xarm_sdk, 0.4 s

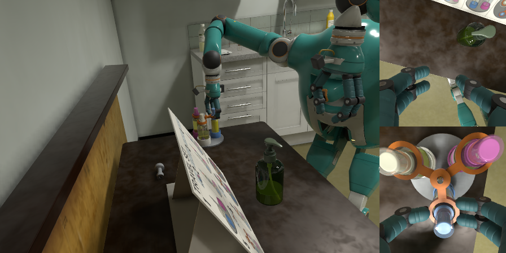R 367 -377 99, 4 -1 -100, -46 -89 -1, 32, tips 0 -25 130, 12 24 131, -12 25 130. L 513 149 280, 9 -8 -99, -33 -94 5, 35, tips 0 27 145, 12 -26 146, -12 -25 146. Base. Camera 1116 398 527, -57 -72 -39, -75 65 -11
right.set_servo_cartesian([367.2, -377.4, 99.4, -179.5, -2.4, -27.7])
right.set_gripper_position(214)
right.move_thumb(0.0, -24.7, 129.8)
right.move_index(11.5, 23.7, 130.5)
right.move_middle(-11.5, 24.5, 130.4)
left.set_servo_cartesian([513.0, 148.8, 280.0, 177.2, -6.1, -18.7])
left.set_gripper_position(237)
left.move_thumb(0.0, 26.6, 145.2)
left.move_index(11.5, -25.9, 146.5)
left.move_middle(-11.5, -25.5, 146.2)
base.move(0.0, 0.0, 0.0)

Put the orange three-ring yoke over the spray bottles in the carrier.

right.set_servo_cartesian([367.3, -377.5, 99.6, -179.5, -2.5, -27.7])
right.set_gripper_position(290)
right.move_thumb(0.0, -31.4, 130.8)
right.move_index(11.5, 30.2, 130.7)
right.move_middle(-11.5, 30.8, 130.5)
left.set_gripper_position(241)
left.move_thumb(0.0, 26.7, 145.1)
left.move_index(11.5, -26.9, 146.3)
left.move_middle(-11.5, -26.5, 146.1)
base.move(0.0, 0.1, 0.0)
